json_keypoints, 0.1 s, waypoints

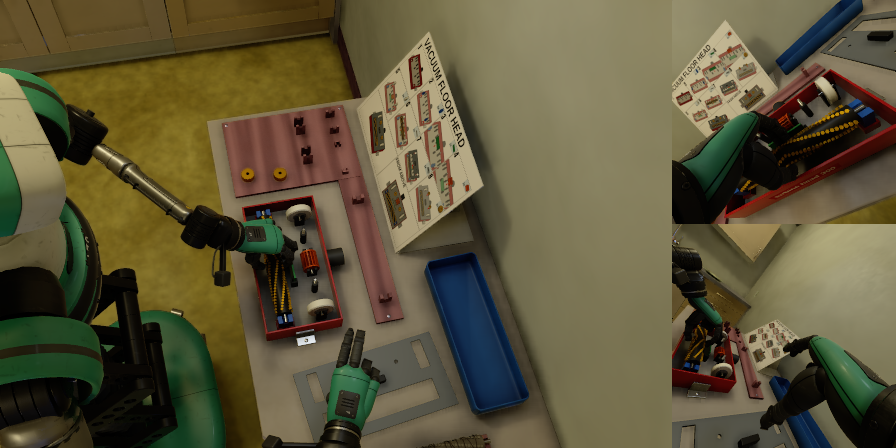R 481 -224 950, 32 56 -77, 36 68 64, 96, tips 15 -12 123, 24 105 124, 6 106 125, -10 40 67, -22 38 62. L 414 68 805, 13 -1 -99, -99 4 -13, 35, tips 16 -22 124, 24 -72 125, 6 -73 125, -10 -42 56, -22 -42 51. Base. Camera 295 -560 2171, 17 44 -88, 96 -27 5
{"right": {"points": [442.8, -291.3, 1041.6, 459.6, -263.4, 912.3, 501.6, -185.0, 986.8], "thumb": [15.2, -12.3, 123.0], "index": [23.9, 105.2, 124.4], "middle": [5.9, 106.3, 125.3], "ring": [-9.9, 40.1, 66.5], "little": [-21.8, 38.4, 62.3]}, "left": {"points": [398.3, 68.7, 924.0, 386.3, 69.1, 801.4, 441.2, 67.0, 808.5], "thumb": [15.6, -22.0, 124.2], "index": [23.8, -72.1, 125.4], "middle": [5.6, -72.8, 125.3], "ring": [-9.7, -42.1, 56.1], "little": [-22.0, -41.7, 50.8]}, "base": [0.0, 0.0, 0.000]}

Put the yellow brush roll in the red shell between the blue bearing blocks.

{"right": {"points": [486.2, -278.7, 1025.9, 496.3, -257.4, 899.7, 524.6, -184.6, 947.4], "thumb": [15.3, 4.3, 124.2], "index": [23.8, 85.0, 125.5], "middle": [5.8, 88.7, 125.3], "ring": [-10.4, 40.0, 66.8], "little": [-20.7, 38.6, 59.8]}, "left": {"points": [398.7, 69.2, 969.8, 384.2, 69.7, 847.0, 443.5, 67.3, 854.6], "thumb": [15.4, -19.0, 124.4], "index": [23.6, -72.8, 125.4], "middle": [6.5, -74.5, 125.1], "ring": [-9.7, -41.1, 59.1], "little": [-22.1, -40.7, 53.3]}, "base": [0.2, 0.4, 0.000]}
